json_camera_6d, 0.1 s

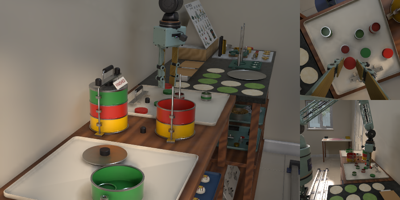R 75 -81 1801, -3 95 32, -75 19 -63, 52. Camera 573, 2 -95 -31
{"arm": {"position": [0.075, -0.081, 1.801], "rotation": [0.661, 0.262, -0.703, -0.750, 0.188, -0.635], "gripper": 0.052}}

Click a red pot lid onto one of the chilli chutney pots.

{"arm": {"position": [0.104, -0.097, 1.790], "rotation": [0.661, 0.244, -0.710, -0.750, 0.198, -0.631], "gripper": 0.044}}
